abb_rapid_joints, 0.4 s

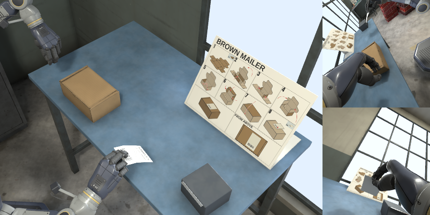R joints 75 2 -18 111 -82 62 117, 446 -372 967, 91 25 -34, 37 -7 93, 0, tips 15 42 123, 23 53 125, 6 53 125, -10 43 56, -22 42 51. L joints 39 77 -54 75 95 -99 -48, 515 173 962, -1 3 -100, -11 99 3, 11, tips 15 -34 124, 24 -60 125, 7 -59 125, -10 -41 66, -21 -39 59. Torso joints 473. Base. Camera 131 -902 1864, 44 50 -75, 74 -67 0
T_ROB_R: MoveAbsJ [75.2,2.4,-17.8,111.1,-81.9,62.3,117.5], vmax, fine, tool0;
T_ROB_R: g_MoveTo 0.0;
T_ROB_R: Set_thumb [14.8,42.2,123.5];
T_ROB_R: Set_index [22.6,52.8,124.9];
T_ROB_R: Set_middle [6.2,52.9,124.5];
T_ROB_R: Set_ring [-10.0,43.2,55.7];
T_ROB_R: Set_little [-22.1,41.9,50.6];
T_ROB_L: MoveAbsJ [39.3,77.1,-53.7,75.5,95.3,-98.8,-48.3], vmax, fine, tool0;
T_ROB_L: g_MoveTo 10.8;
T_ROB_L: Set_thumb [15.1,-33.8,124.3];
T_ROB_L: Set_index [23.6,-59.7,125.3];
T_ROB_L: Set_middle [6.6,-59.5,124.9];
T_ROB_L: Set_ring [-9.7,-40.6,66.0];
T_ROB_L: Set_little [-21.4,-39.3,59.5];
Set_torso [473.5];
Set_base [0.0,0.0,0.0];

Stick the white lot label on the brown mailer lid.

T_ROB_R: MoveAbsJ [65.6,-8.3,-24.8,119.4,-89.4,50.2,115.0], vmax, fine, tool0;
T_ROB_R: Set_thumb [16.0,55.3,118.5];
T_ROB_R: Set_index [21.2,44.9,121.8];
T_ROB_R: Set_middle [5.2,45.4,120.4];
T_ROB_R: Set_ring [-10.2,43.4,55.6];
T_ROB_R: Set_little [-21.7,41.9,50.6];
T_ROB_L: MoveAbsJ [32.7,79.8,-53.7,64.8,93.5,-97.2,-52.4], vmax, fine, tool0;
T_ROB_L: g_MoveTo 10.5;
T_ROB_L: Set_thumb [15.2,-34.0,123.9];
T_ROB_L: Set_index [23.7,-59.8,125.4];
T_ROB_L: Set_middle [6.3,-60.1,125.0];
T_ROB_L: Set_ring [-10.5,-40.6,66.1];
T_ROB_L: Set_little [-21.6,-39.5,59.6];
Set_base [0.3,-0.1,0.0];
